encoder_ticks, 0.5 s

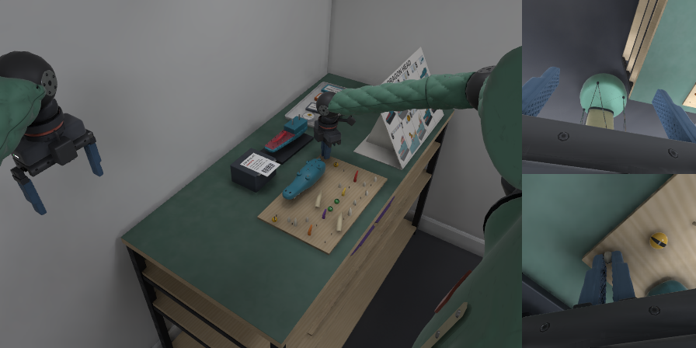R joints 56 70 -79 72 85 -66 -57, 726 -763 26, 0 0 -100, -86 51 0, 9. L joints 101 38 -88 100 100 -97 63, 783 115 499, 0 0 -100, 0 -100 0, 110. Torso joints 769. Base. Camera 153 374 1007, 46 -61 -65, -81 -58 -4
2688,2843,1151,2868,3017,1295,1396,9,3194,2476,1050,3184,3182,944,2764,110,769,0,0,2048

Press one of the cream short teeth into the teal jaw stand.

2741,2819,1181,2839,3006,1216,1388,0,3194,2476,1050,3182,3181,944,2763,110,769,0,0,2048
